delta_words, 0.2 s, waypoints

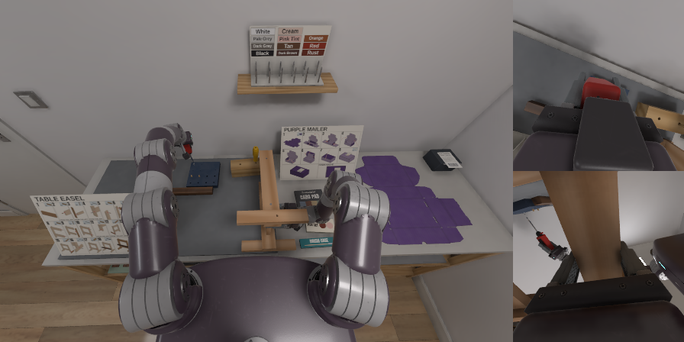R 47 768 340, -100 0 -4, 4 -6 -100, 70. L -357 706 704, -14 82 55, 97 0 24, 46. Base. Head -1 53. Camera 925, 0 80 60, 100 0 0

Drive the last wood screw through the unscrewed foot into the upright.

R left 1 down 1 tipaway 0 close 10 L down 3 away 1 close 10 B500500500
